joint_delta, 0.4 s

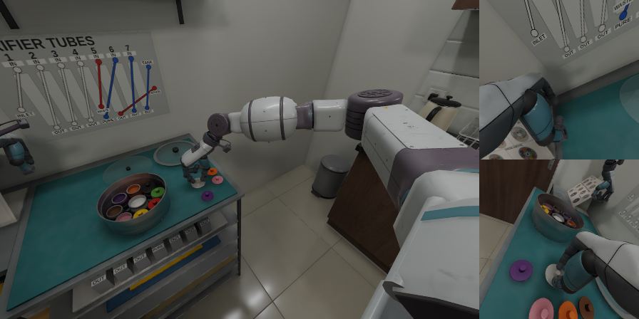R joints 107 61 -95 97 107 -46 -39, 726 -274 888, 0 1 -100, 44 90 1, 7, tips 21 39 153, 24 77 155, 8 54 93. L joints 127 23 -120 55 88 -45 44, 1033 187 998, 0 -1 -100, -100 -7 0, 15, tips 24 -33 133, 26 -83 135, 8 -54 93. Torso joints 451. Base. Camera 196 -55 1420, 60 -50 -62, -64 -77 0

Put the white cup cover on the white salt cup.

R499500500500500501499493t500507500i500493501m500500500 L500500500499500500500499t500500500i500500500m500500500 B500500500
